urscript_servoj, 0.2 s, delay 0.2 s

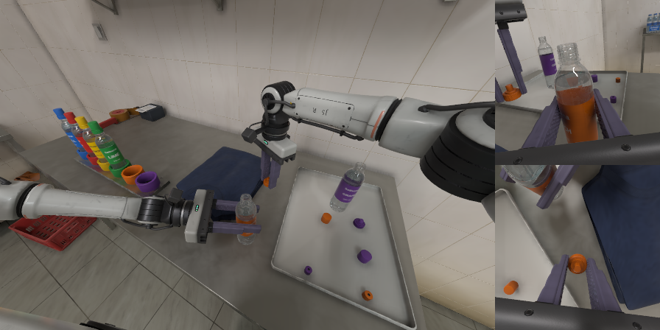R joints 100 -4 -102 54 -74 86 -77, 532 43 123, -1 0 -100, 72 70 0, 30. L joints 79 66 -118 118 -152 -25 32, 396 58 110, 25 -95 -17, -97 -25 0, 49. Torso joints 345. Base. Head 14 40. Camera 153 20 503, 74 18 -64, 24 -97 0
servoj([1.7460, -0.0779, -1.7796, 0.9427, -1.2923, 1.4989, -1.3517]) # right
rq_move(195) # right
servoj([1.3774, 1.1471, -2.0571, 2.0594, -2.6558, -0.4401, 0.5659]) # left
rq_move(158) # left
set_torso([0.345])
set_base([0.000, 0.000, 0.0000])
set_head([0.2395, 0.6999])

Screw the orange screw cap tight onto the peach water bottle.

servoj([1.8202, -0.1665, -1.6751, 0.9120, -1.2873, 1.6045, -1.9602]) # right
rq_move(214) # right
servoj([1.3784, 1.1471, -2.0579, 2.0594, -2.6565, -0.4396, 0.5672]) # left
rq_move(162) # left
set_head([0.2419, 0.7001])
